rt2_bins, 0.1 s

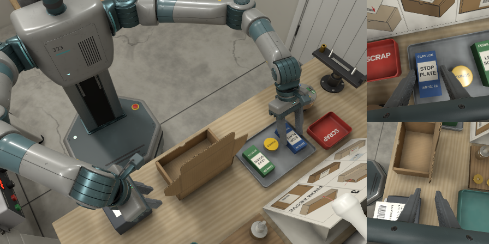R 760 -29 168, -2 39 -92, 100 5 0, 36. L 779 493 34, 42 1 -91, 1 -100 0, 61. Base. Camera 1053 -74 983, -47 25 -85, 52 85 -4

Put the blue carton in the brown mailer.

0 128 128 128 128 128 128 184 129 128 128 128 128 128 214 128 128 128
